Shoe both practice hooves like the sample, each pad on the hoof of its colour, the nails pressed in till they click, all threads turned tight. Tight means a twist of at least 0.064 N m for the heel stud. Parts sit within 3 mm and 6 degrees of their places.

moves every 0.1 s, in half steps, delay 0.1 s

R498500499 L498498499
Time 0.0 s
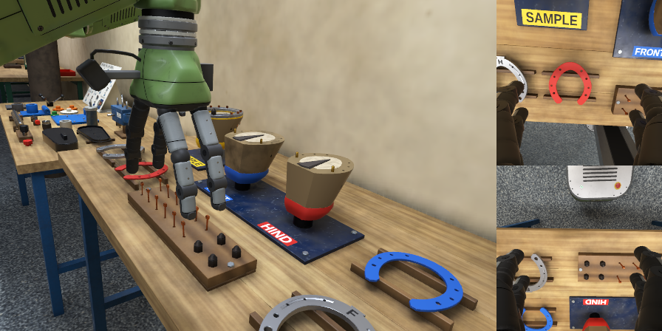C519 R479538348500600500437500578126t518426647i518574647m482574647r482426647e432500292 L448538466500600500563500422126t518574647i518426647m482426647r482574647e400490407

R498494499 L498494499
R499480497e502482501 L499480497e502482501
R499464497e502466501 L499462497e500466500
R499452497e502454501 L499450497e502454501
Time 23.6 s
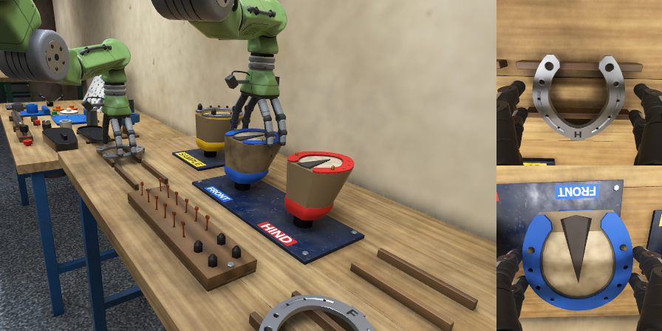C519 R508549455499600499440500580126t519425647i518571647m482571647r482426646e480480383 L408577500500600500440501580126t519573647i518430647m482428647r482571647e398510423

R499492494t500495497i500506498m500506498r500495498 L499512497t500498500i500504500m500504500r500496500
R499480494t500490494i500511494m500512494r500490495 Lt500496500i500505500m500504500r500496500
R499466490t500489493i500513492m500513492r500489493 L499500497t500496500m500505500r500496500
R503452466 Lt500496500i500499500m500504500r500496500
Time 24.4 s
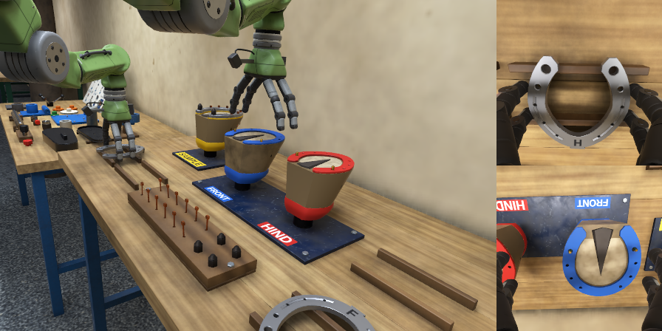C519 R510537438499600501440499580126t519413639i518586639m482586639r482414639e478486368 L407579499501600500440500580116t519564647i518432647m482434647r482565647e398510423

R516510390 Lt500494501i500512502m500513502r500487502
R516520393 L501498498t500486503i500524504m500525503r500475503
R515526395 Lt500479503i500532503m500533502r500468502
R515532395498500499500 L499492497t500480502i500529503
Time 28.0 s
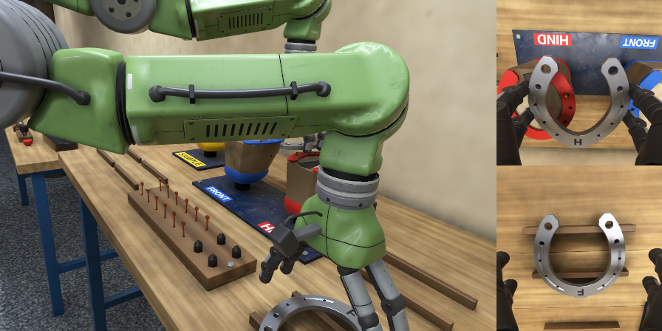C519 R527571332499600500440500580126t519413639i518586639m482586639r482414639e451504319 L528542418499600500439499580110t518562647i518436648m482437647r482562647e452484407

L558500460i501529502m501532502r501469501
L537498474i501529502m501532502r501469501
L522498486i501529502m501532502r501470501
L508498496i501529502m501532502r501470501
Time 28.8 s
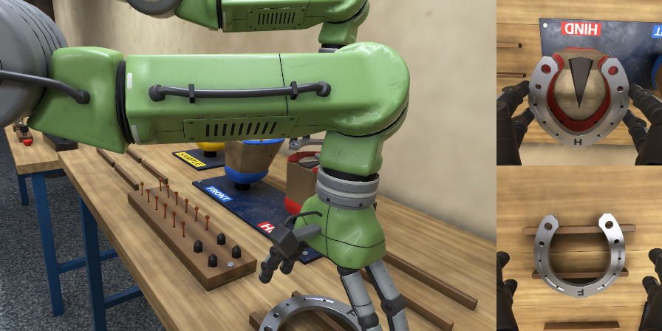C519 R527571332499600500440500580126t519413639i518586639m482586639r482414639e451504319 L539543411500600500439500580110t518562647i518436648m482437647r482562647e461478405

Li501529502m501532502r501469501
L496496502i501529502m501532501r501469501
R496498502 Li501529502m501532501r501469501
Li501529502m501532502r501469501
hold
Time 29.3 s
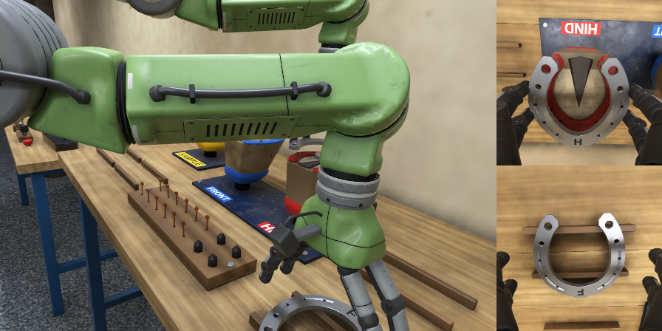C519 R527571332499600500440500580126t519413639i518586639m482586639r482414639e451504319 L539543412500600500439500580110t518562647i518436648m482437647r482562647e461478405

hold
L496500502
L496506502501502498500
L496508502
L496508499
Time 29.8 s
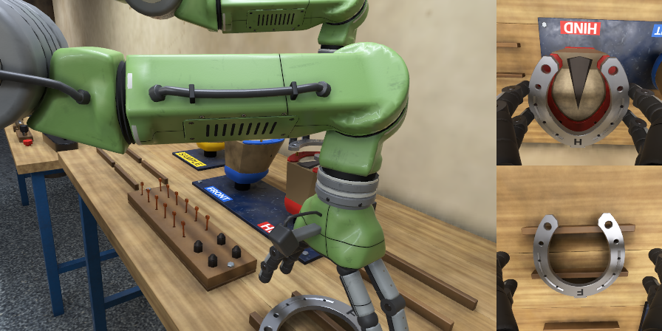C519 R527571332499600500440500580126t519413639i518586639m482586639r482414639e451504319 L538544412501600500440500580110t518562647i518436648m482437647r482562647e461479405

L496510499
L497512501
L497510501
L497506501
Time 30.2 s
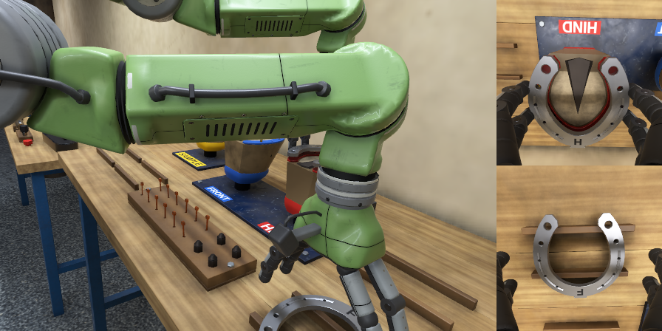C519 R527571332499600500440500580126t519413639i518586639m482586639r482414639e451504319 L538547412501600500440500580110t518562647i518436648m482437647r482562647e461480405

L496504499
L497502501
hold
hold
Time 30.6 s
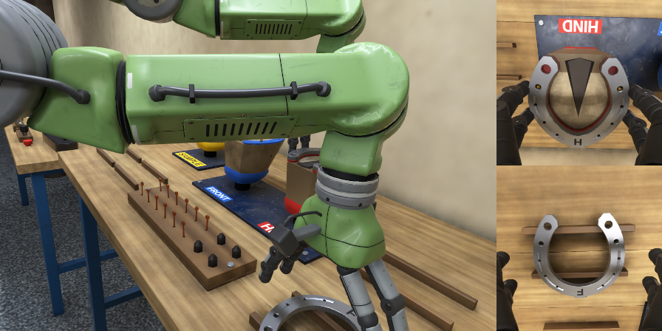C519 R527571332499600500440500580126t519413639i518586639m482586639r482414639e451504319 L539548412501600500440500580110t518562647i518437648m482437647r482562647e461480405

hold
R497510501t500507504i500496503m500496503r500504503 L496502499t500491501i501514502m501516502r501485502
R497522501498500499500 L496500499t500499500i500500501m500500501r500500501
R497528501i500495503r500504503 Lt500501500i500499500m500499500r500501500
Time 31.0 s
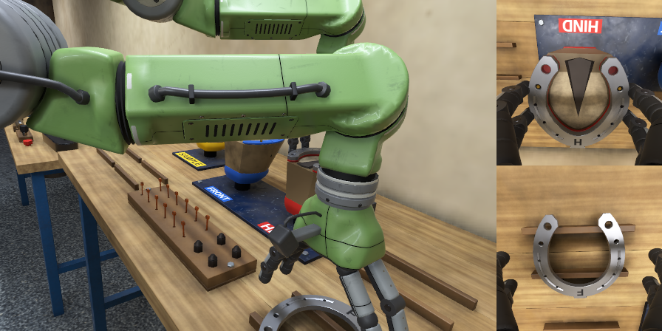C519 R526573332499600500440500580126t519417641i518585640m482585640r482415640e451504319 L538548412501600500440500580111t519563647i518436648m482437647r482562647e461480405

R497526501t500503502i500495503m500496503r500505503 Lt500501500i500499500m500499500r500501500
R499518502i500495503m500495503r500505503 L497498501t500502500i500499500m500499500r500502500
R497512501t500502501m500495503r500505503 L497494501t500502500i500498500m500498500r500502500
Rt500503502i500496503m500494503r500505503 L497480501t500510500i500490499m500491500r500509500
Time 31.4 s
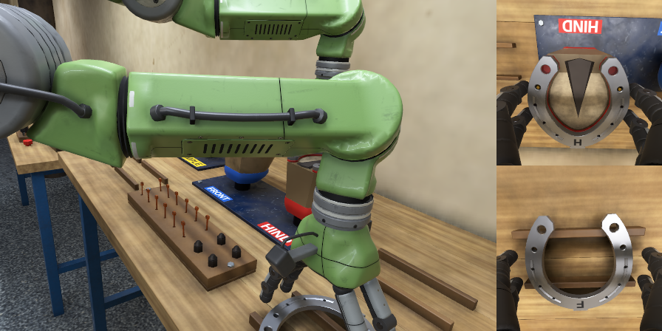C519 R527578333500600499440500580126t519421644i518579644m482580644r482421644e451506319 L538548412501600500440500580116t519565647i518433647m482434647r482565647e461480405

Ri500495503m500495503r500505503 L493464503t500508500i500492499m500493500
Rt500503502i500495502m500495502r500505502 L479440513
Rt500503502i500493501m500496501r500506501 L460426524i500501500
R497498501t500504501m500495500r500505500 L440430539i500501500
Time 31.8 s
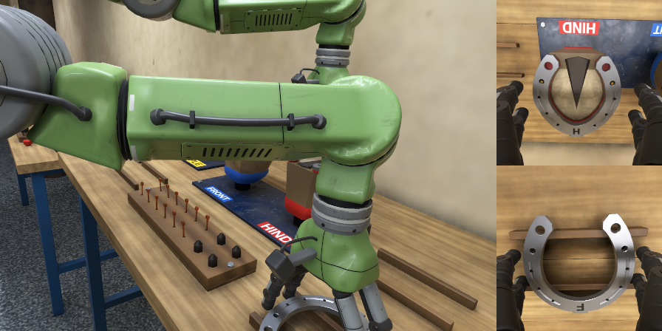C519 R527578332500600499440500580126t519424646i518574646m482574647r482427647e451506319 L536539413501600501440500580126t519574647i518425646m482426647r482574647e457479406

Rt500504500m500495500r500499500 L425450551499500502500
Rt500504500i500501500m500501500r500499500 L416472557
Rt500501500i500497501m500497501r500504501 L413488562r500500499e439526519
Rt500508503i500485504m500486504r500516504 L411502561e436528517
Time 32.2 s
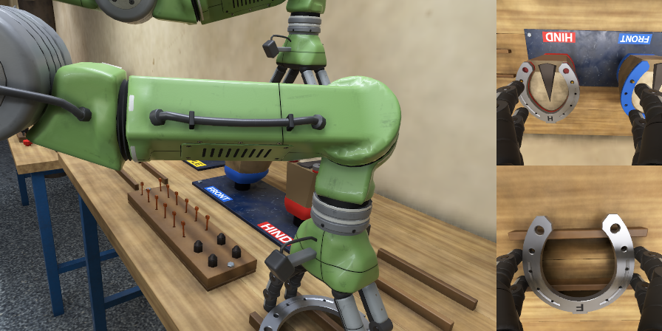C519 R527578333500600499440500580126t519428646i518572646m482572646r482426646e451506320 L521530424502600500440501580126t519574647i518426647m482426647r482574647e444483409

Rt500516505i500472505m500473505r500527505 L411512561e435528514
R498492499t500521505i500466505m500466505r500534505 L411520561r500501500e436528513
R497484501t499521505 L414526560e442530511
R499468502i500468504 L415528559e444530508
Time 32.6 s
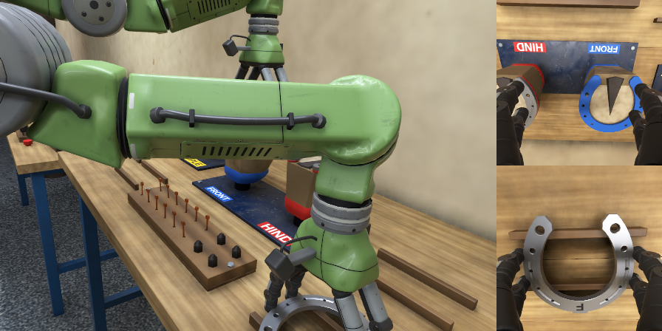C519 R526578332499600499440500580124t519429647i518569647m482569647r482429647e451505319 L503532436501600500440501580126t519574647i518426647m482426647r482574646e430490412

R498452506r500534505 L416530557e446530505
R497424519 L417532555
R493406536 L417534555
R490404554 L417536555
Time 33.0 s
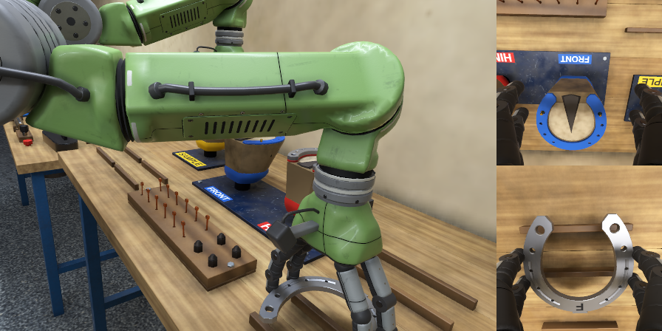C519 R526566335500600499440501580124t519429648i518569647m482569647r482429647e451501319 L486539448501600500440501580126t519574647i518426647m482426647r482574647e418496412

R488414569e516490501 L417536555501498503500
R486426582e526496505 L420536555e481514499
R488436590 L420536555
R486446596 L419532556
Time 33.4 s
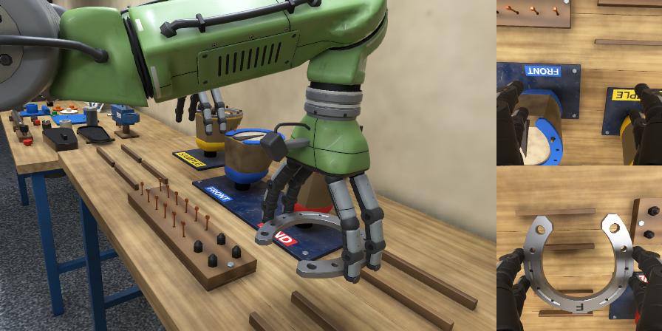C519 R523549350500600499440501580124t519429648i518569647m482569647r482429647e455499320 L469547460500600499440501580126t519574647i518426647m482426647r482574647e410500412

R484456600 L421528553
R481462603 L433520542
R483470604e524492521 L453514531e489516502
R483476604503498499500e519490522 L471506519e495514504
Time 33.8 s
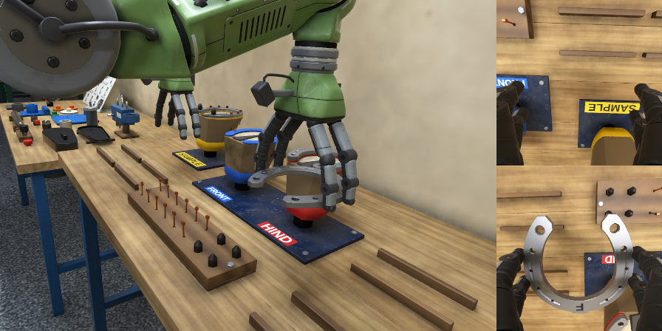C519 R520541372500600499440501580124t519429648i518569647m482569647r482429647e463497327 L454552470500600499440501580126t519574647i518426647m482426647r482574647e406503412

R482482606 L482502509
R484486607 L491500503
R484490607
R482494606
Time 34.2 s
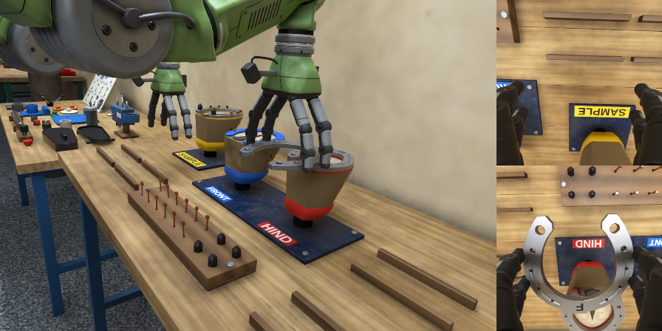C519 R517538394500600498440501580124t519429648i518569647m482569647r482429647e470494339 L451553473500600500440500580126t519574647i518426647m482426647r482574647e405504412

R482496606
R482500606 L499498497
R483502604
R483504604
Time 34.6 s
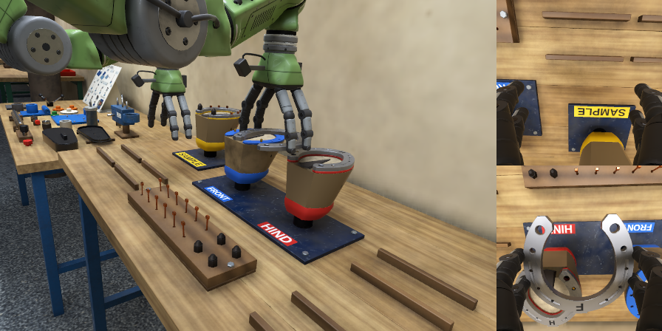C519 R513539417500600498440501580124t519429648i518569647m482569647r482429647e475492355 L451553473500600500440500580126t519574647i518426647m482426647r482574647e405504412

R485504605
R484504607
R484506603
R487504588
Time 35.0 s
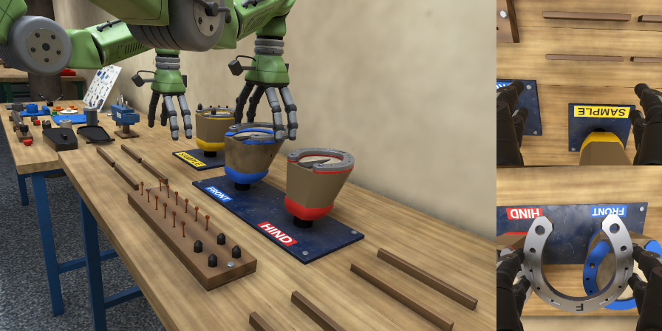C519 R509541440500600498440501580123t519429648i518569647m482569647r482429647e478486373 L451553473500600500440500580126t519574647i518426647m482426647r482574647e405504412

R489502570
R493500546506500499500
R497498527
hold
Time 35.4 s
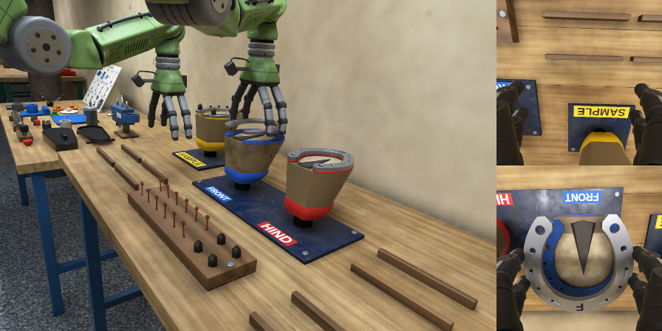C519 R507542453500600499440501580124t519429648i518569647m482569647r482429647e479481382 L451553473500600500440500580126t519574647i518426647m482426647r482574647e405504412

R500496500i501469504m501469504r501535505
hold
hold
hold
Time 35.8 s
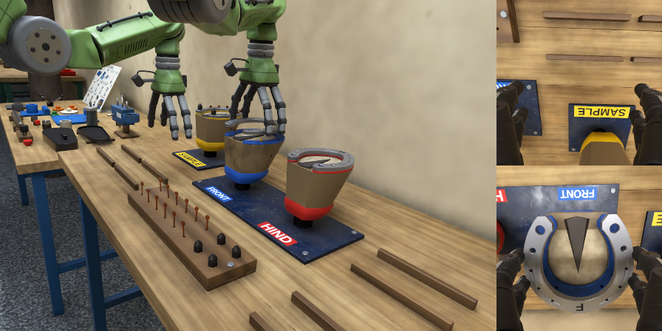C519 R507542454500600500440500580124t519429648i518569647m482569647r482430647e479481382 L451553473500600500440500580126t519574647i518426647m482426647r482574647e405504412

hold
R501496496
R502494494 L501498496
R502494494
hold
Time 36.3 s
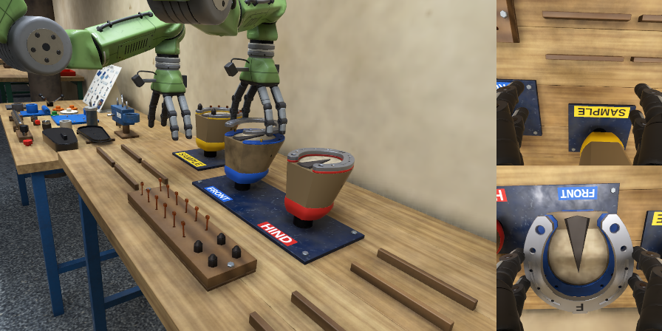C519 R507542454500600500440500580124t519429648i518569647m482569647r482430647e479481382 L451553473500600500440500580126t519574647i518426647m482426647r482574647e405504412

hold
hold
R499500497499500502500
R499504497496502502500
R499506497
